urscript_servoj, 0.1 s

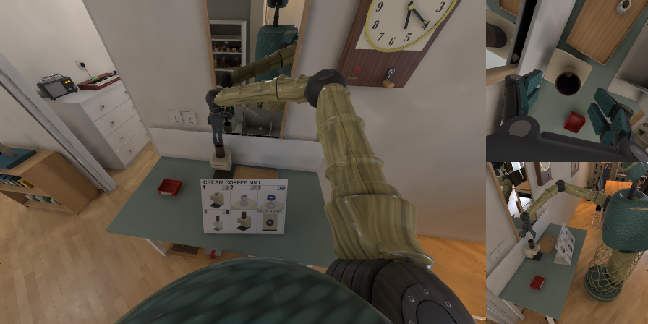R joints 106 31 60 78 107 70 151, 904 -182 1071, 6 1 -100, -94 33 -5, 90. Torso joints 776. Base. Head -21 44. Camera 127 -31 1627, 67 -26 -70, -36 -93 0
servoj([1.8542, 0.5374, 1.0488, 1.3674, 1.8668, 1.2190, 2.6325])
rq_move(50)
set_torso([0.776])
set_base([0.000, 0.000, 0.0000])
set_head([-0.3723, 0.7721])

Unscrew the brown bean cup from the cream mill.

servoj([1.8305, 0.5033, 1.0467, 1.2921, 1.9086, 1.2567, 2.6685])
set_base([0.000, 0.000, -0.0001])
set_head([-0.3702, 0.7713])
